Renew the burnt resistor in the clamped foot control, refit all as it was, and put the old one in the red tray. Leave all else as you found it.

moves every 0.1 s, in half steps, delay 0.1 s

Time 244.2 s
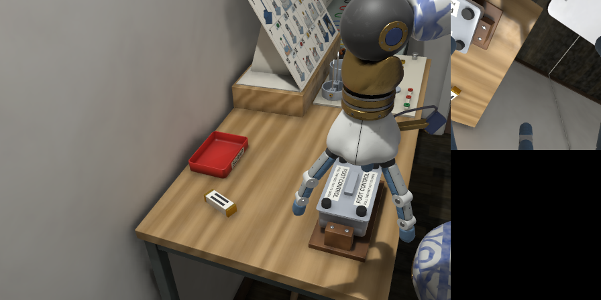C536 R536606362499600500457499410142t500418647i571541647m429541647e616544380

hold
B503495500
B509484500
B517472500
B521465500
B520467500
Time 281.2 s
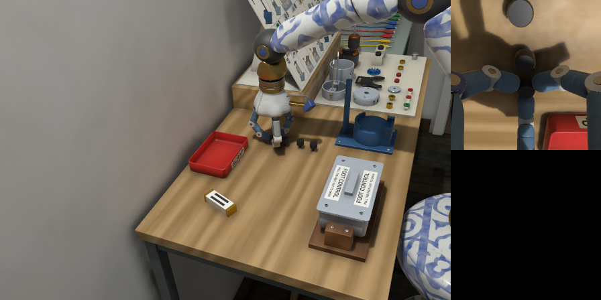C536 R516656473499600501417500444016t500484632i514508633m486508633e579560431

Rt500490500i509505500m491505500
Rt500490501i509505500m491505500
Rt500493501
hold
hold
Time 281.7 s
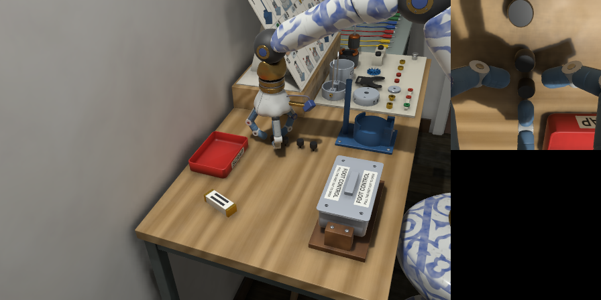C536 R516656473499600501417500444038t500473633i524513632m477513633e579560431

hold
hold
R500496500
R500480500
R501464496500502500500
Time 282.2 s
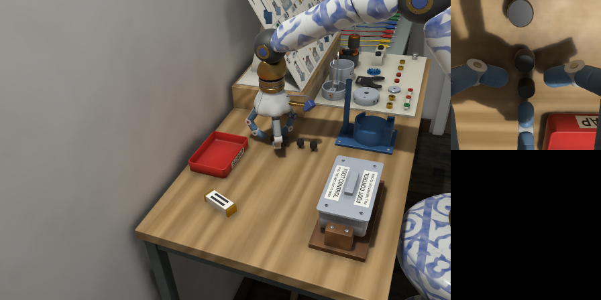C536 R516655473499600501417500444040t500472633i524514632m476514633e579559431

R508460483500510500500
R516466465500518500500
R527470445500526500500
R532470429498532500500
R536472424498534500500
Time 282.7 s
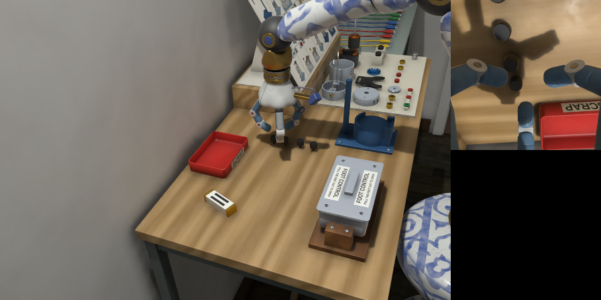C536 R521645463499600501409499458040t500472633i524514632m476514633e587552422

R536476424498536500500
R538478422498536500500
R536480422498536498500
R537480420498536498500
R536482422498534500500
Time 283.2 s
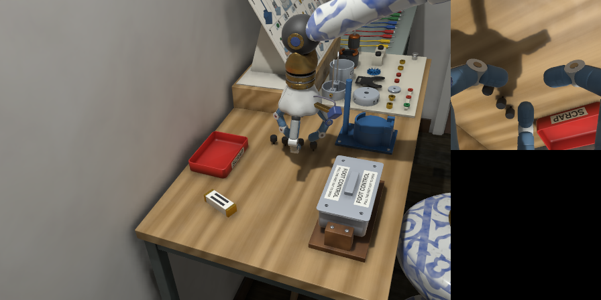C536 R530639441499600501400499491040t500472633i524514632m476514633e601546409

R538482422498534500500
R537484420498534500500
R537488420498536500500
R536490422498534498500
R535494426498532498500
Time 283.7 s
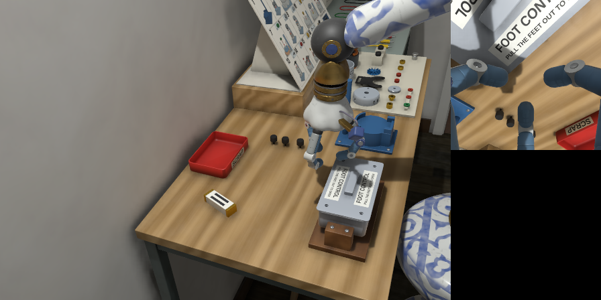C536 R540635420498600501403498525040t500472633i524514632m476514633e616543400

R531500433498530500500
R521510453498520500500
R509518477498510500500
R502522492498504500500
R502522498
